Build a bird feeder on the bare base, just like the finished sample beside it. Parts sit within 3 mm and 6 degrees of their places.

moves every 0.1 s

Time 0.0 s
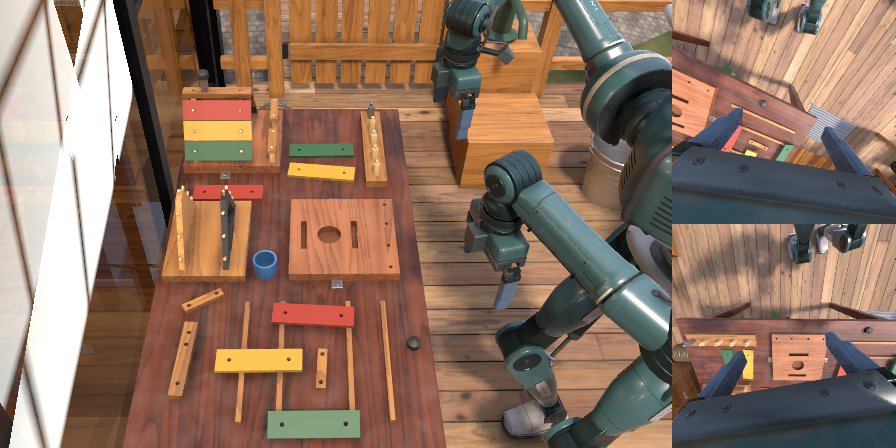C546 R559702521500600501527501404110e606645580 L564710427501600500526500403110e610671371

hold
hold
R500500502500501500500
R500499505499503500500
R500499509498506500500
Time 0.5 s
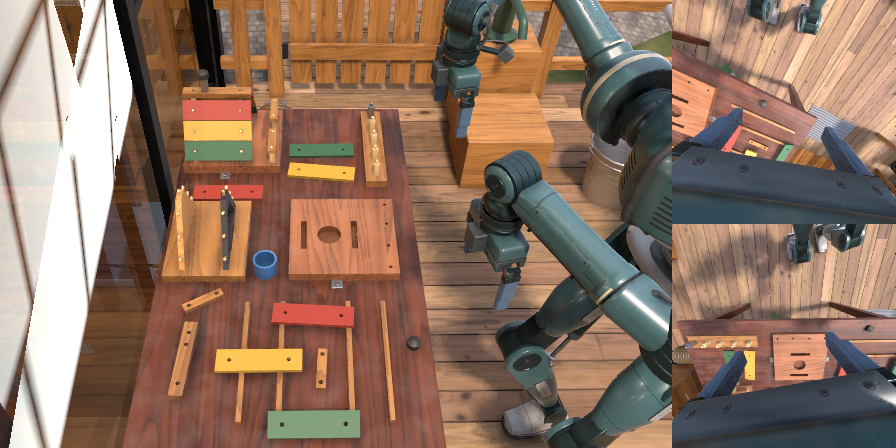C546 R559702523500600500523500403110e606645581 L564710427501600500526500403110e610671371

R500499512498508501500
R500499515497509501500
R501499517496511500500e513512515
R502501519495513500500e514514516
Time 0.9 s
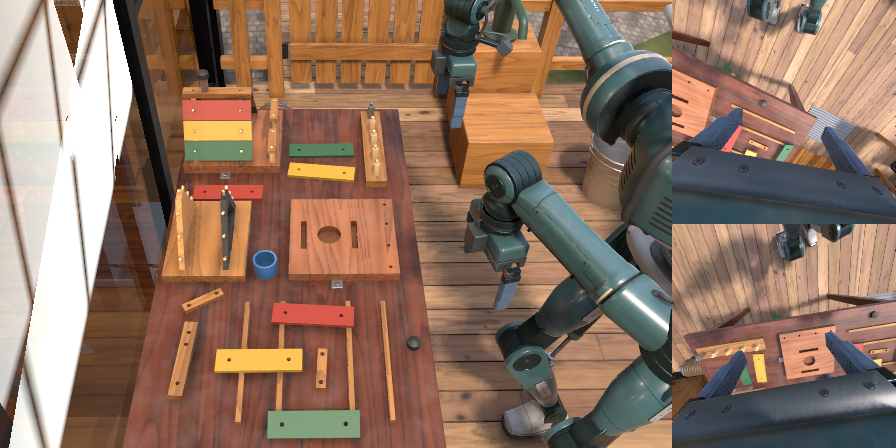C546 R559702529499600494508495401110e611650586 L564710427501600500526500403110e611672371

R503502519494514500500e514518517
R503504518494514499500e513523518
R503507516493514498500e512527517
R504509514492515497500e511531516
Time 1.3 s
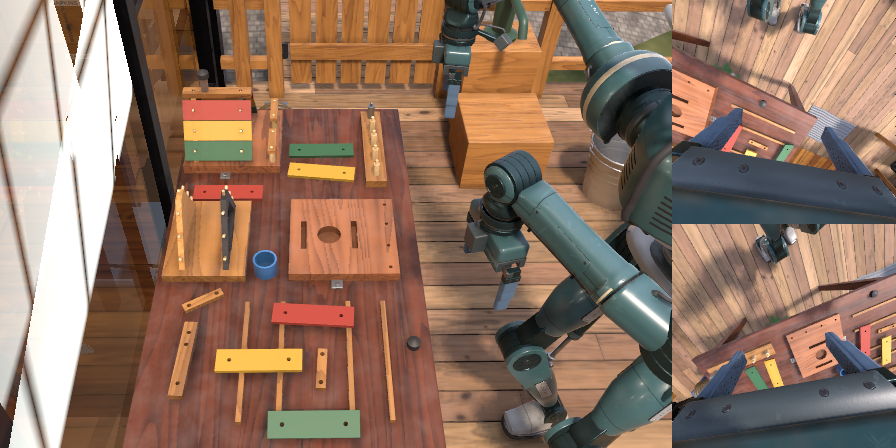C546 R560704537498599484486484402110e616660594 L564710427501600500526500403110e610672371

R504511510491515496500e508533514
R503513506491514496500e506535512
R502515501490513495500e502538509
R501515495490512494500e498535505
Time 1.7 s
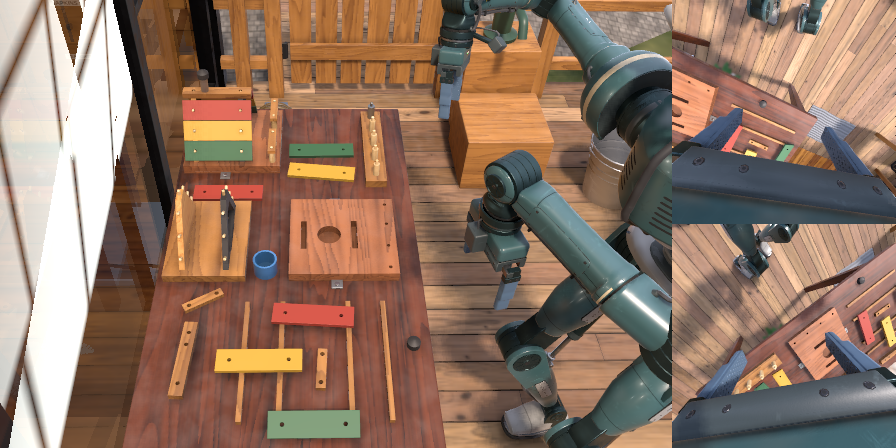C546 R562710538500595470465472411110e619676599 L564710427501600500526500403110e610672371

R499515491491511493500e494534502
R498515486491510493500e490534499
R497514482492509492500e485536495
R496513477493507492500e483527493
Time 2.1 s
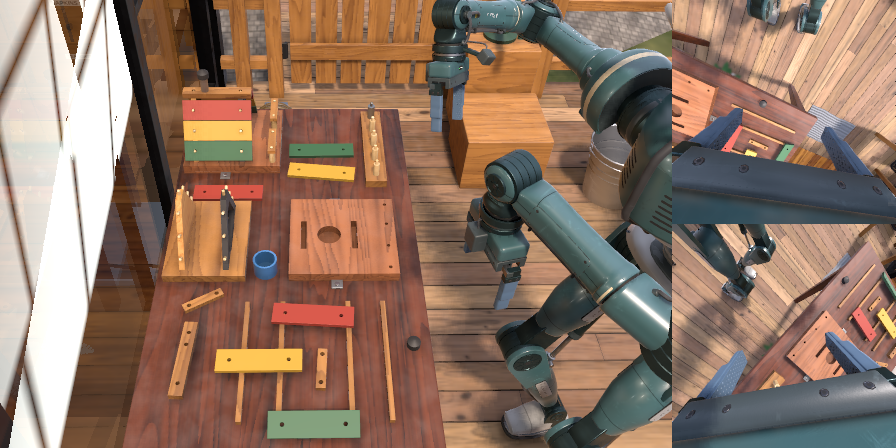C546 R561716532505590457449466421110e615691599 L564710427501600500526500403110e610671371

R495511472495505493500e478520489
R496509469496504492500e476518487
R497506467497503493500e474515484
R497504465499502493500e472511482
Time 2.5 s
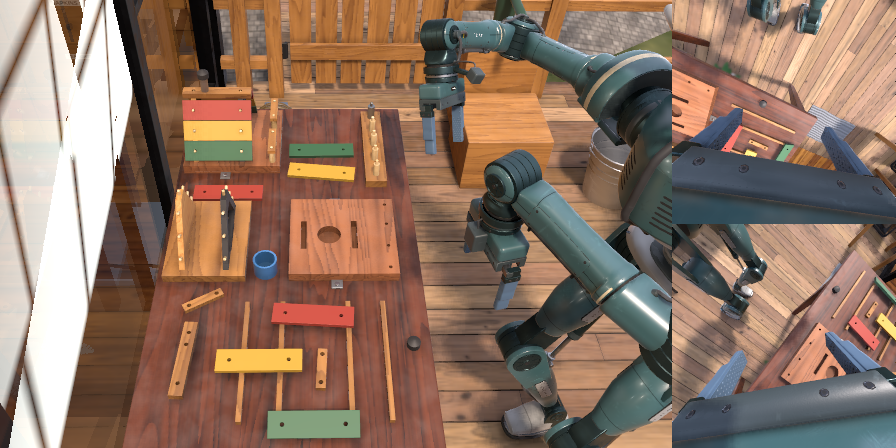C546 R559719518513587452441468426110e604699593 L564710427501600500526500403110e610671371

R498503464501500494500e471504481
R499501463503499496500e470502478
R501499465504500497500e472497478
R502499466506500497500e473491478
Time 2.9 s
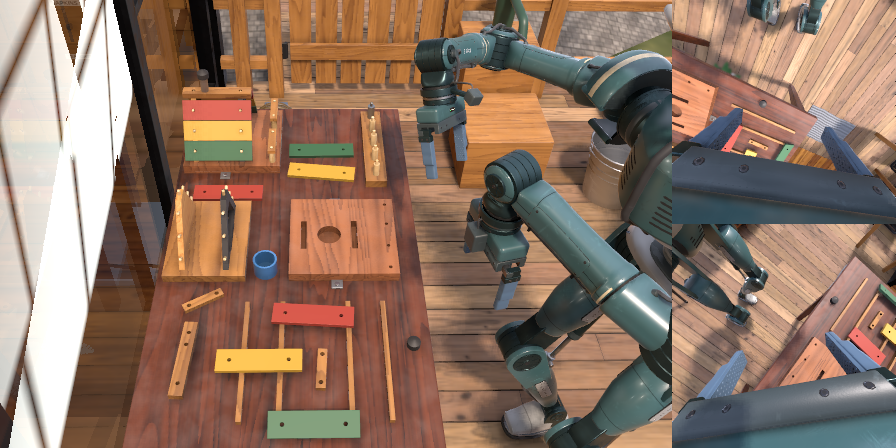C546 R559720502519588457439476424110e591700583 L564710427501600500526500403110e610671371

R502498469508500499500e474486477
R502497471509500500500e476483477
R503497475509500501500e478481476
R502497478510500503500e481478477
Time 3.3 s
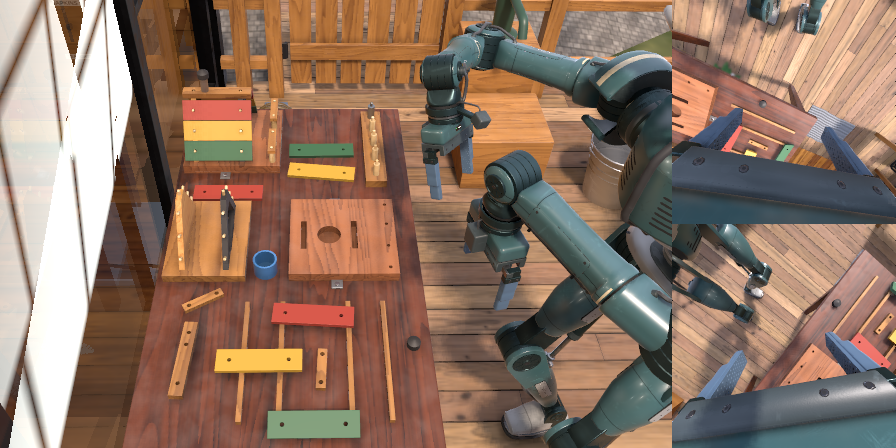C546 R560719491519593470440486421110e580693573 L564710427501600500526500403110e610672371

R501496482511501504500e484476478 Le501498499
R500496485510502504500e487476479
R499497488510503504500e490477482
R499497491509503505500e493476484
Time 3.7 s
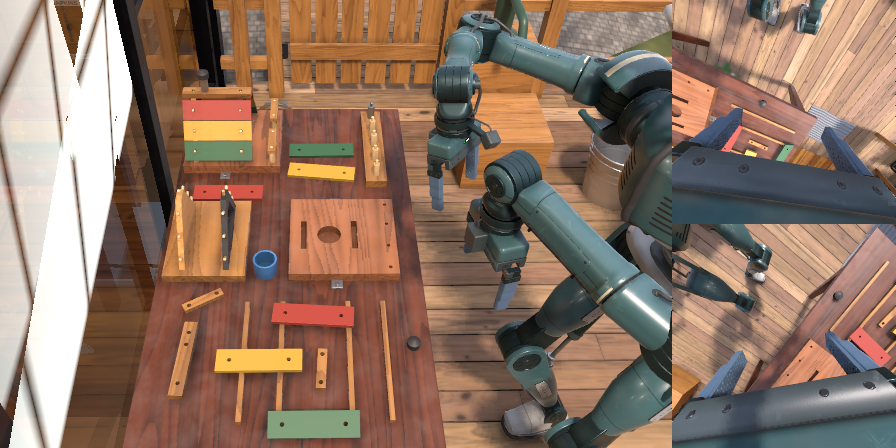C546 R560717485512598484438495422110e574683564 L564710427501600500526500403110e611671371

R499497493509503506500e495478486
R498497495508503506500e496480486
R497497497507502505500e498481489
R497497498505502504500
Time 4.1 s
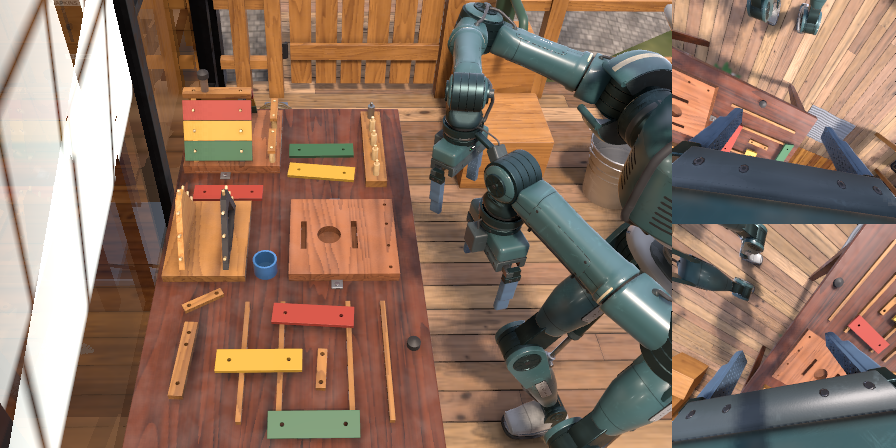C546 R559716483503600496435499424110e573673558 L564710427501600500526500403110e611671371

R498498499504502503500e499489492
R498498499504502502500
R499499500502501502500
R499499500
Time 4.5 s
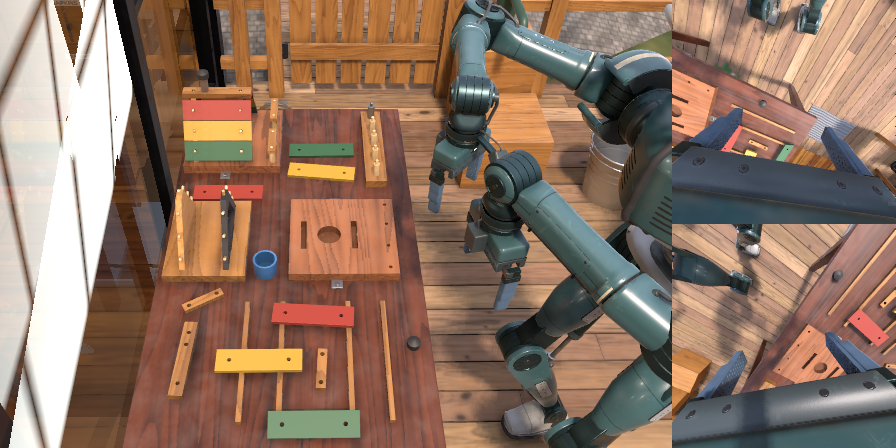C546 R558716482500600500433500425110e572670556 L564710427501600500526500403110e611671371

hold
R500500500
R501500500501500500500
R500500500
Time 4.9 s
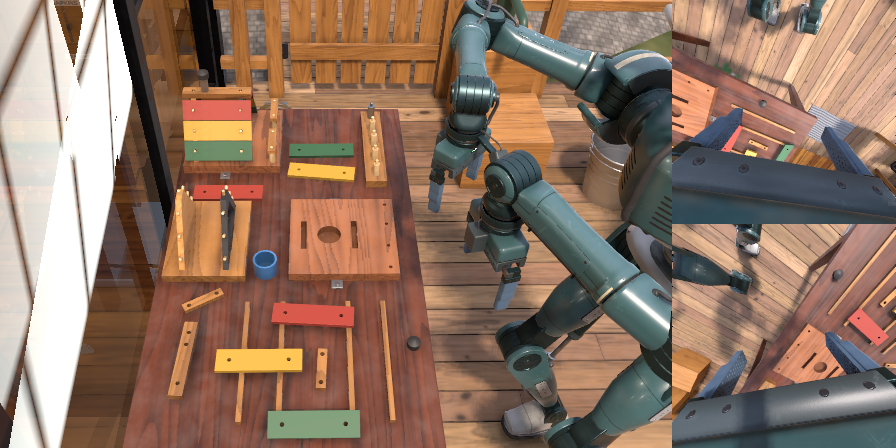C546 R558715482500600500433500425110e572670556 L564710427501600500526500403110e611671371

L502503495500499500460
L506508486500496500460
L511515475500493500460
L516521465500490500460
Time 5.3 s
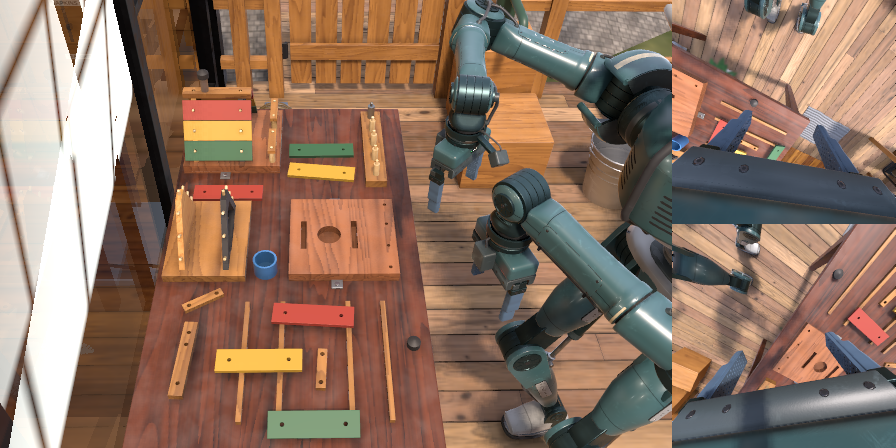C546 R558715482500600500433500425110e572670555 L567715419500600500533500406081e614673366

L519524459500488500460
L520525457500488500460
L520525458500488500468
L519525458500488500500
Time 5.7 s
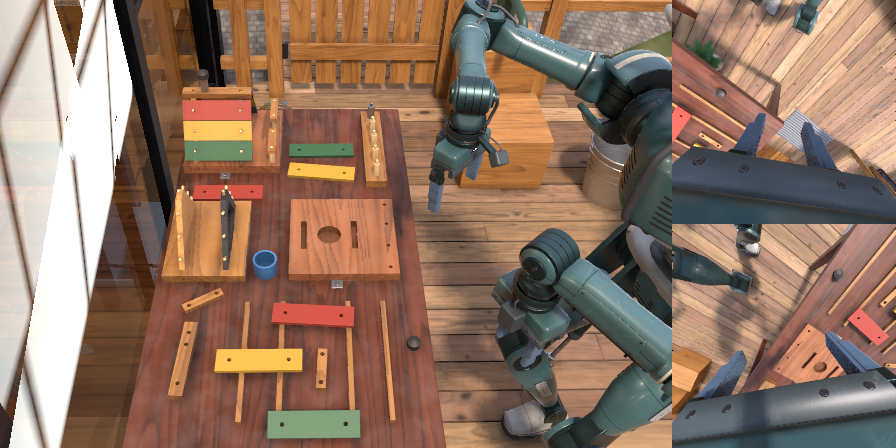C546 R558715482500600500433500425110e572670555 L576726401500600500550500413045e628680352

L519525457500488500500
L520525457500488500500
L518523461500489500500
L516520466500491499500
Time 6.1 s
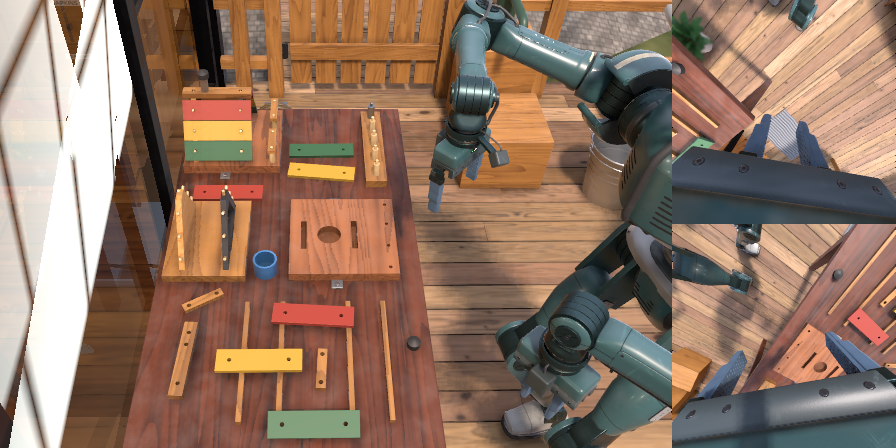C546 R558715482500600500433500425110e572670555 L584736383500600500564500423036e645686343

L513516472499492499500
L509511481499494500500
L505507489
L502503495500499500500
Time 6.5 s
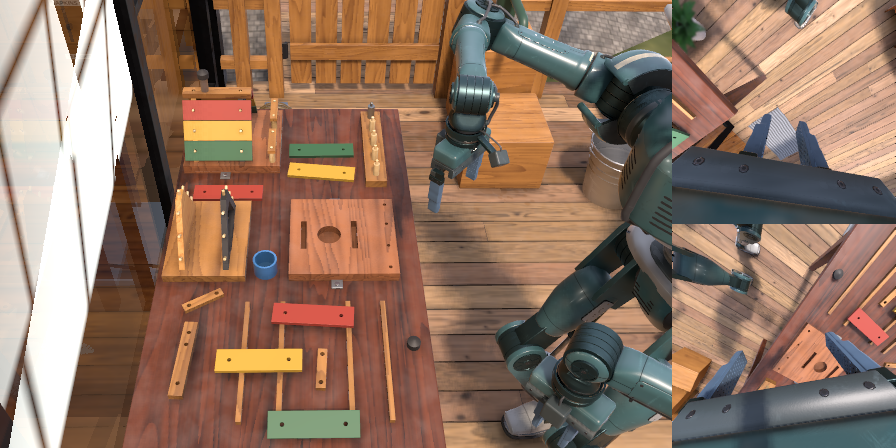C546 R558715482500600500433500425110e572670555 L588740376500600500569500428036e653688340

L500500499
hold
hold
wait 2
B505500494
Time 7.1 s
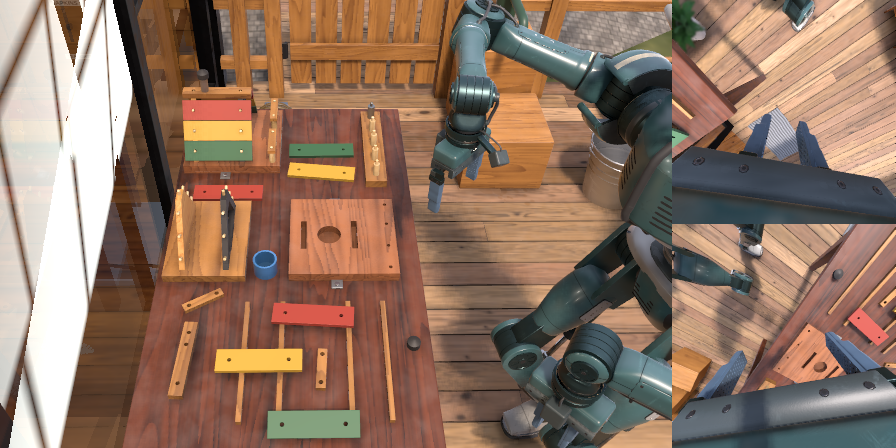C546 R558715483500600500433500425110e572670555 L587740376500600500569500428036e653688340

B515500483
B528500470
B539499458
B548498447
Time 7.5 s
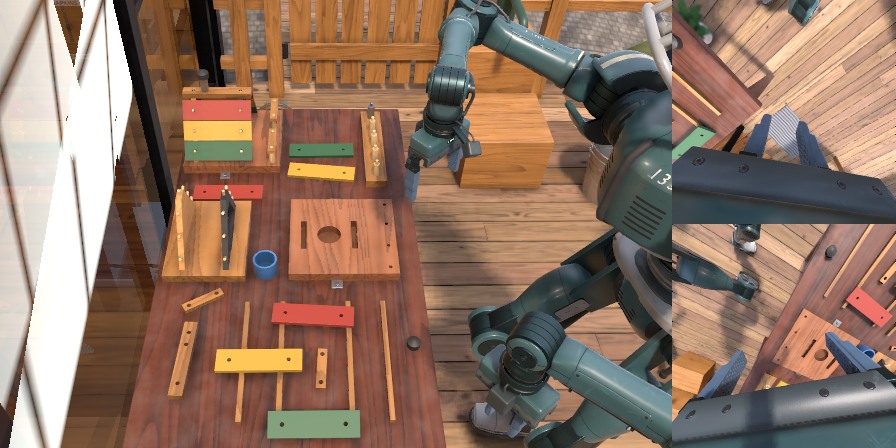C546 R547715491500600500426500433110e569670560 L565740382500600500562500421036e632688340

B555498439
B561498432
R499501500 B564497429
B566496427
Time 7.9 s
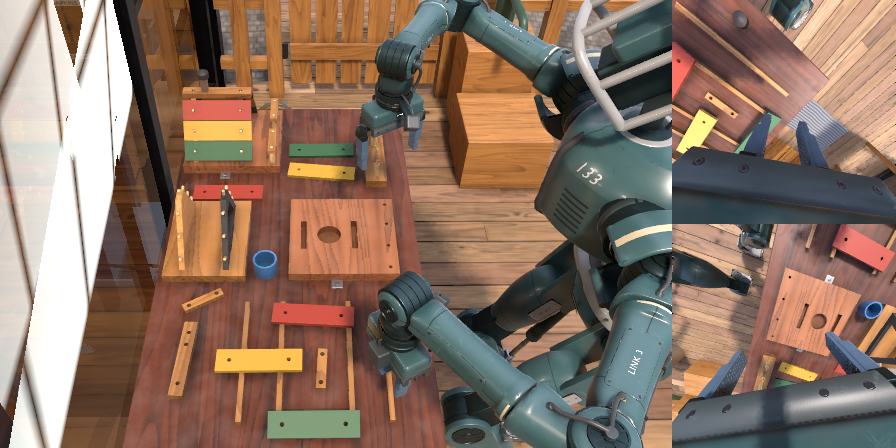C546 R526715510500600500414500449110e563670574 L522740400500600500544500410036e581688345

B565496428
B561497432
B556498437
B549498446
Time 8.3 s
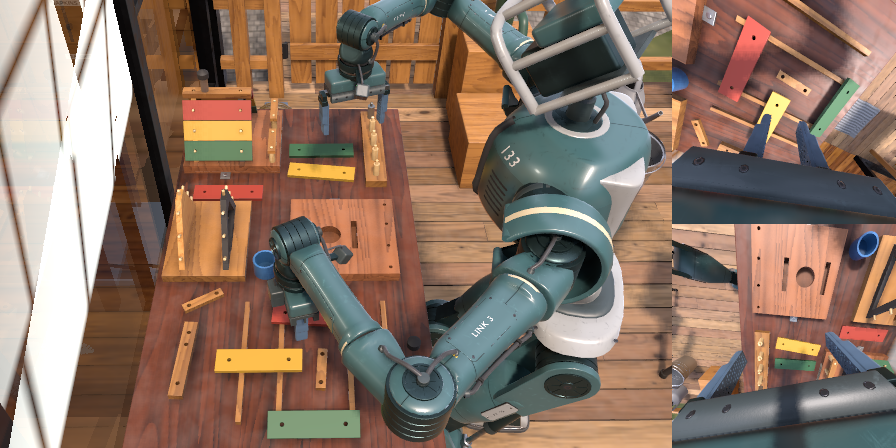C546 R511715533500600500405500467110e559670589 L485740426501600500526499403036e530688361

B541499455
B529499467
B517500480
hold
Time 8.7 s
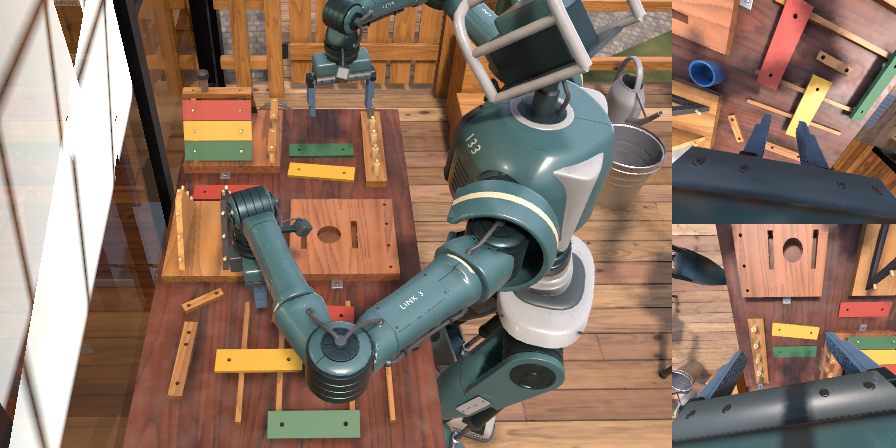C546 R506716545500600500403500476110e559670597 L470740440500600499517499401036e505688374

hold
hold
hold
hold
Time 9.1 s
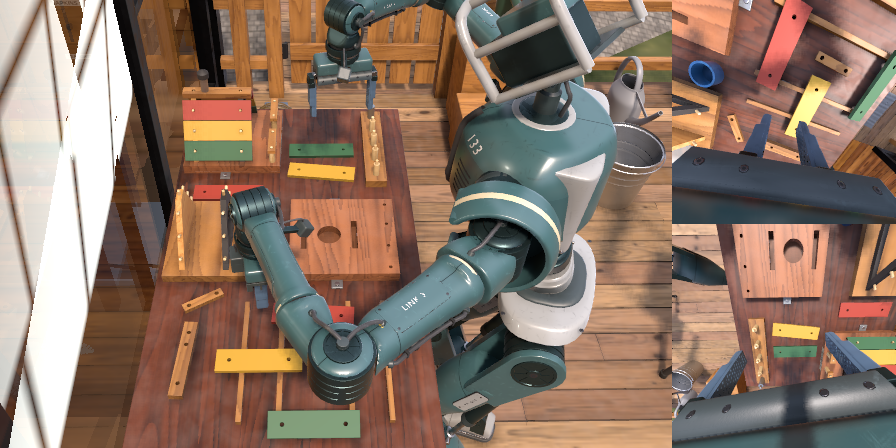C546 R506715544500600500403500475110e559670597 L471740439500600500517500402036e505688373

R506509503500501500460
R513518506500502500460
R520528509500504500460
R525535512500507500460
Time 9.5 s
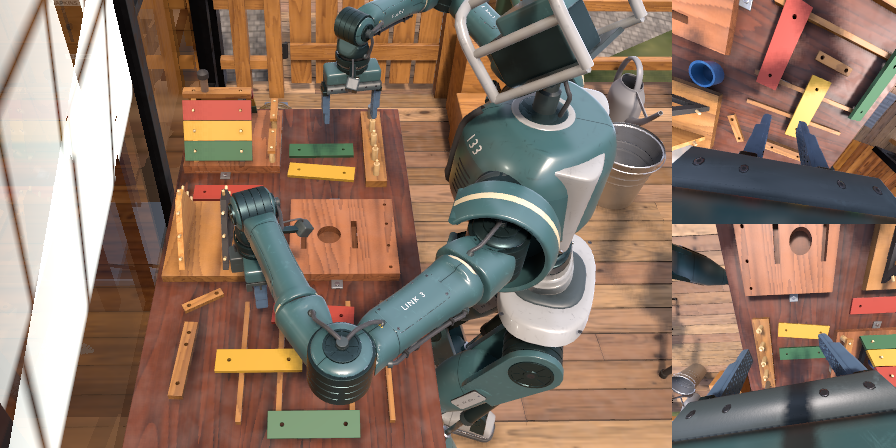C546 R513724547500600500402500480087e563674600 L471740439500600500517500401036e505688373

R527538512500508500460
R527539512500508500460
R525539512500508500461
R523538511500507499500
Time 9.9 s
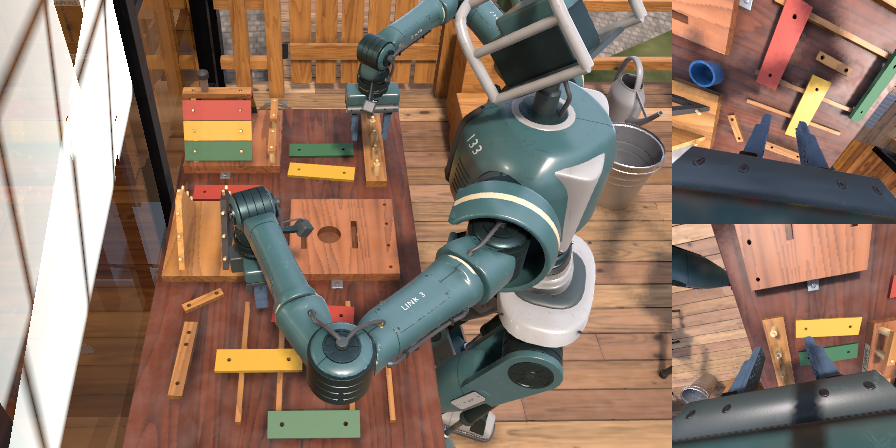C546 R524741552500600500400500492051e574682606 L471740439500600500517500401036e505688373

R518534508500505499500e516510506
R513530506500504500500
R507522503
R503514501
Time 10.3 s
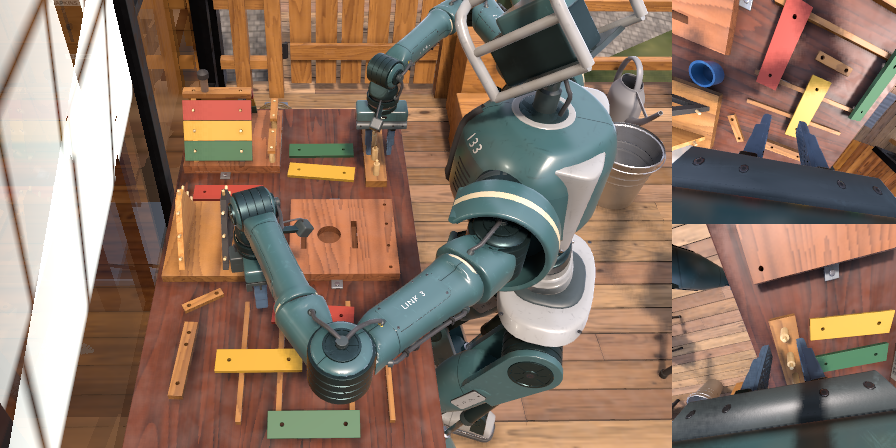C546 R529753554500600500400500496035e580686608 L471740439500600500517500402036e505687373

R500507500
hold
hold
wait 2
R499509501
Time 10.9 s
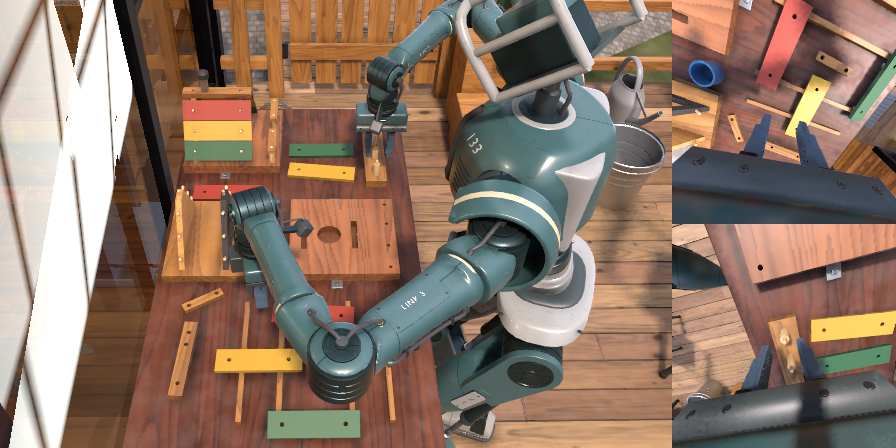C546 R529754554500600500400500496035e579687608 L471740439500600500517500401036e505687373

R499519501
R499524500
R499523500
R500520500
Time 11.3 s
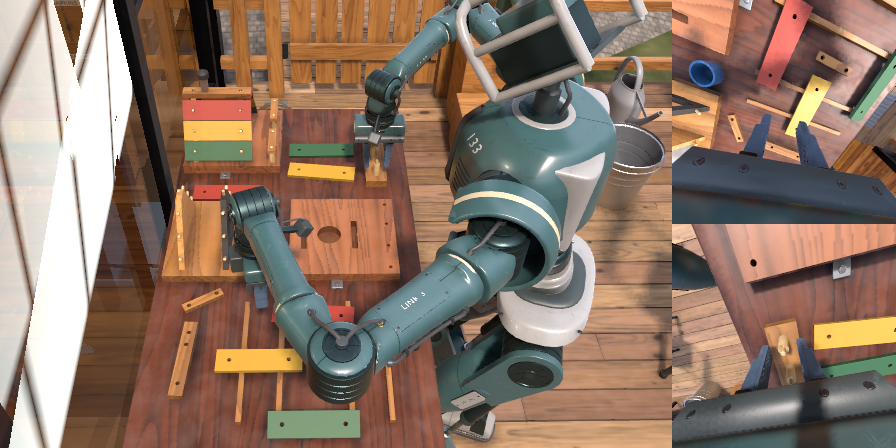C546 R528763554500600500400500496035e578691608 L471740439500600500517500401036e505687373

R501515500
R500508500
hold
hold
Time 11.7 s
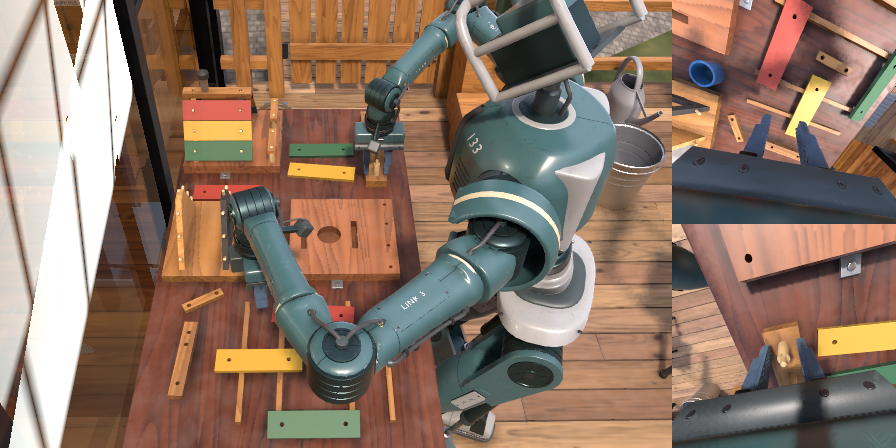C546 R528767554500600500400500496035e578693607 L471740439500600500517500401036e505687373

R500499500500500500473
hold
hold
hold
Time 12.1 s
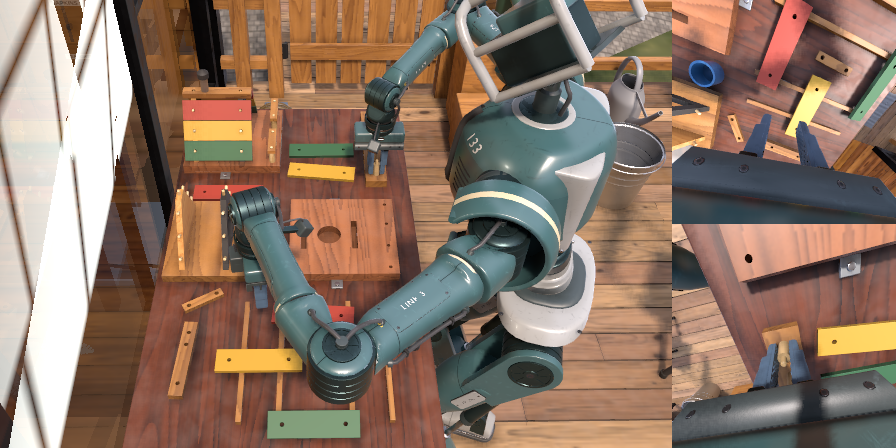C546 R528767554500600500400500496014e578693607 L471740439500600500517500401036e505687373

hold
hold
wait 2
R500495500
R500490500
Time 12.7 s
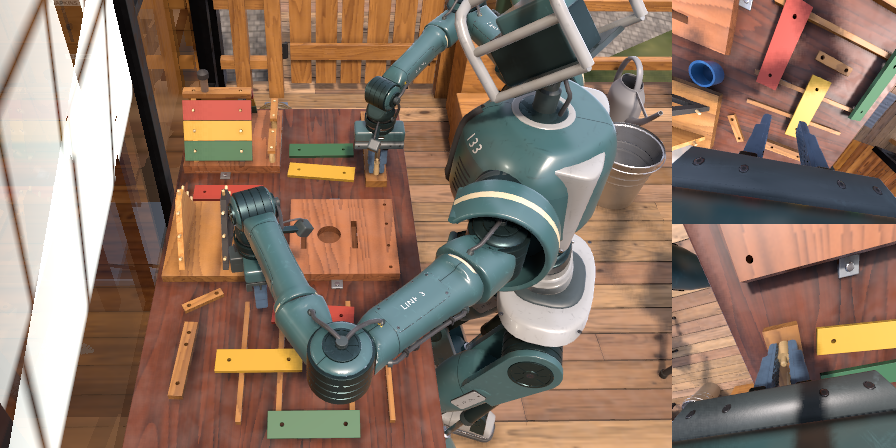C546 R528766554500600500400500496013e578692607 L471740439500600500517500401036e505687373

R500487500
R501486498
R501484488
R502482476
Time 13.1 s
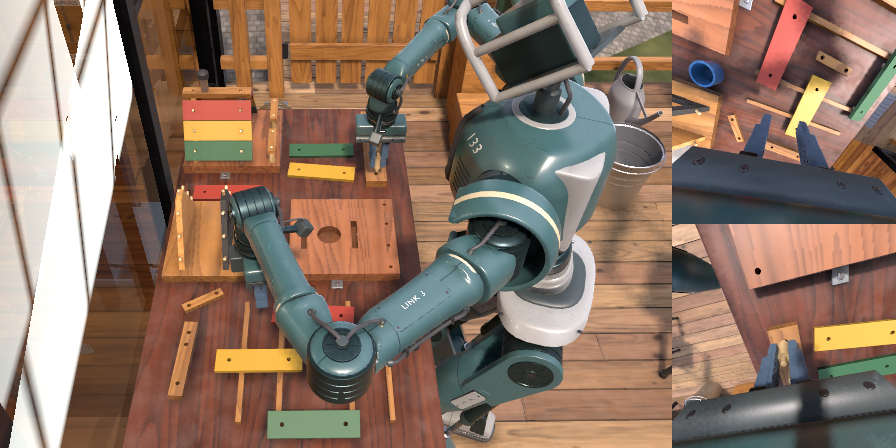C546 R529760552500600500400500496013e577690607 L471740440500600500517500401036e505687373

R502484463e471494490
R503488454e461493485
R504492450
R504493449
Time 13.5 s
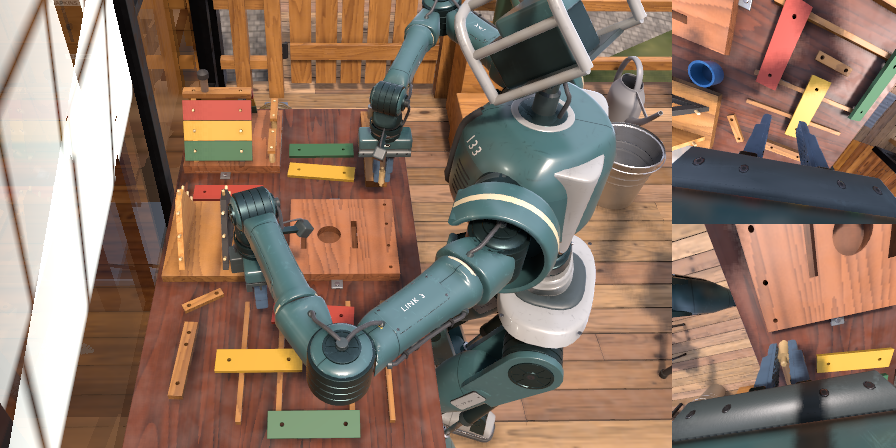C546 R530754531500600501400500496013e562688601 L471740439500600499517499401036e505688373

R504494450
R504496449499500500500
R503497449
R503497450
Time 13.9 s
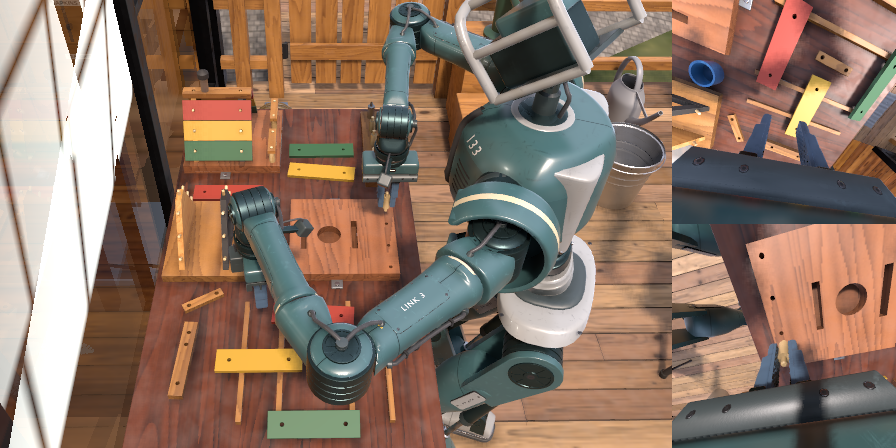C546 R531752509500600500400500496013e543689586 L471740439500600500517499401036e505688373

R504499449
R504500449
R503503452
R503507457
